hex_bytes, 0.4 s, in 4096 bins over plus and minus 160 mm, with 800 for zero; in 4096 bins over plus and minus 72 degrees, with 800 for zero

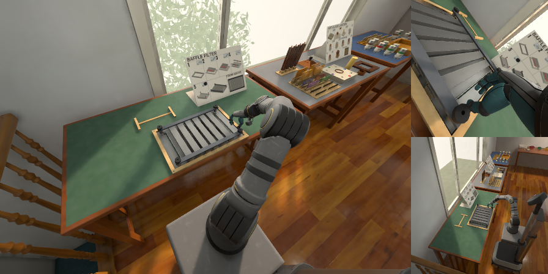R 167 596 595, 0 100 0, -71 0 71, 28, tips 18 23 103, 20 64 105, 6 64 106. Base. Camera 651, 0 76 65, 100 0 0

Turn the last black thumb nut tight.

8C07128028058067168997B57A980A800800800800800800800800800
